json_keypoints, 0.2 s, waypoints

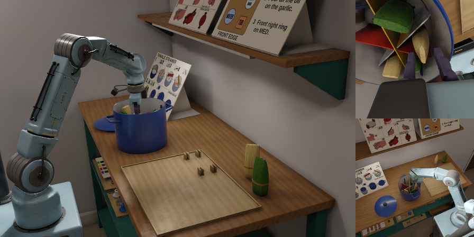R 494 288 167, 0 0 -100, -35 -94 0, 36. Camera 129 -1221 706, 31 88 -35, 93 -35 -5
{"arm": {"points": [494.0, 288.4, 286.6, 503.8, 314.8, 166.6, 484.2, 262.1, 166.6]}}

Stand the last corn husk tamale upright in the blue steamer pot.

{"arm": {"points": [500.2, 279.0, 316.6, 509.9, 305.4, 196.6, 490.3, 252.7, 196.6]}}
